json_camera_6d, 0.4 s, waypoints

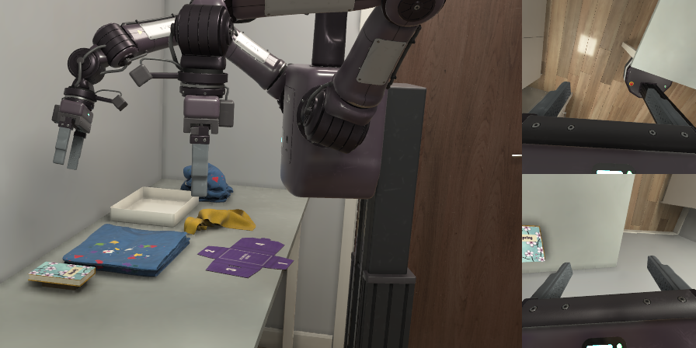R -412 -27 1275, -18 98 -10, 9 -8 -99, 110. L -89 5 873, -5 98 21, -8 -22 97, 110. Base. Camera 636, 5 -98 -21
{"right": {"position": [-0.412, -0.027, 1.275], "rotation": [0.980, 0.188, 0.069, 0.085, -0.084, -0.993], "gripper": 0.110}, "left": {"position": [-0.089, 0.005, 0.873], "rotation": [-0.995, -0.031, -0.092, -0.083, -0.218, 0.972], "gripper": 0.110}, "base": [0.000, 0.000, 0.000]}

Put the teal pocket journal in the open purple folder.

{"right": {"position": [-0.444, 0.011, 1.310], "rotation": [0.780, 0.122, -0.614, -0.588, -0.193, -0.785], "gripper": 0.110}, "left": {"position": [-0.088, 0.005, 0.873], "rotation": [-0.995, -0.032, -0.092, -0.083, -0.218, 0.972], "gripper": 0.110}, "base": [0.000, 0.000, 0.000]}
